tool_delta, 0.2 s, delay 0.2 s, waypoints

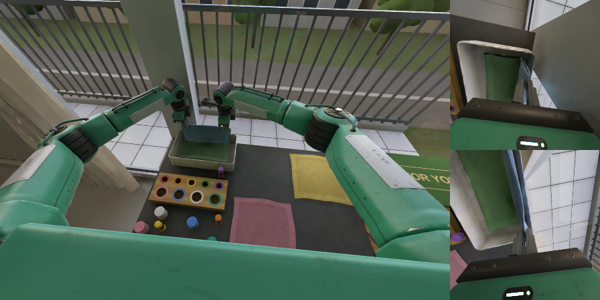R 3 572 581, 2 99 14, 13 -14 98, 6. L -195 574 606, 3 99 13, 14 -13 98, 6. Base. Head 5 52. Camera 722, 0 79 61, 100 0 0

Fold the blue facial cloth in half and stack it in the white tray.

R500498505500500500501 L500497506500500500501 B500500500 E503500
